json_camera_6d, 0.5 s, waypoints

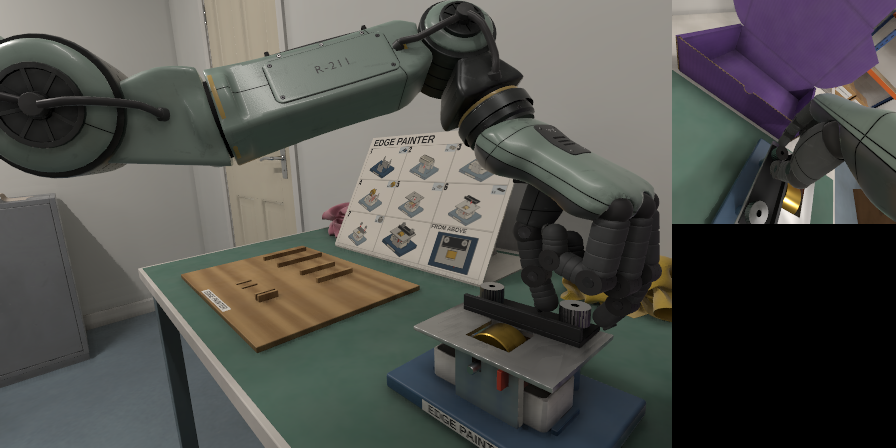R 211 69 333, 5 97 22, 59 14 -79, 14, tips 19 33 148, 23 79 149, 9 53 84, -13 50 75. Camera 251, -7 -98 -20
{"arm": {"position": [0.211, 0.069, 0.333], "rotation": [0.803, -0.170, 0.571, 0.594, 0.143, -0.792], "gripper": 0.014, "thumb": [0.019, 0.033, 0.148], "index": [0.023, 0.079, 0.149], "middle": [0.009, 0.053, 0.084], "ring": [-0.013, 0.050, 0.075]}}

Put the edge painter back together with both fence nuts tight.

{"arm": {"position": [0.211, 0.069, 0.333], "rotation": [0.803, -0.170, 0.571, 0.594, 0.144, -0.792], "gripper": 0.000, "thumb": [0.011, 0.051, 0.147], "index": [0.033, 0.061, 0.147], "middle": [0.009, 0.053, 0.084], "ring": [-0.013, 0.050, 0.075]}}
